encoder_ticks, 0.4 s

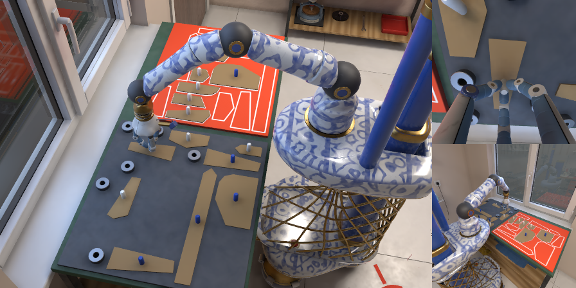R joints -6 61 12 67 -12 53 -45, 634 130 39, -1 0 -100, 44 90 0, 9, tips 0 -12 146, 11 6 146, -11 6 147. Torso joints 520. Base. Camera 229 1014 1233, 12 -61 -78, -98 -20 0
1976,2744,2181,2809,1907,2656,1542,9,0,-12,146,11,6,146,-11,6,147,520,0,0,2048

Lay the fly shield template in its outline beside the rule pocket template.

1980,2710,2184,2817,1913,2683,1543,0,0,0,139,-5,-3,136,6,-3,135,520,0,0,2048
